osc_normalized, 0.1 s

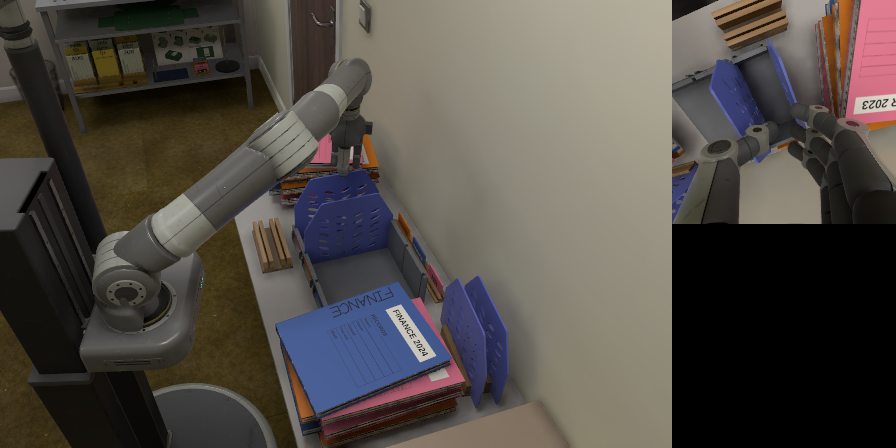R 511 481 275, -2 11 -99, 17 98 11, 14, tips 0 -19 176, 30 17 178, 0 17 178, -30 17 178. Base. Camera 413 -758 1181, 5 74 -67, 100 -5 1

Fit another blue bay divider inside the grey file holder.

[0.025, -0.048, 0.008, -0.004, 0.013, -0.114, 0.83, 0.000, 0.000, 0.000, 0.000, 0.000, 0.000, 0.000, 0.000, 0.000, 0.000, 0.000, 0.000, 0.000, 0.000, 0.000]
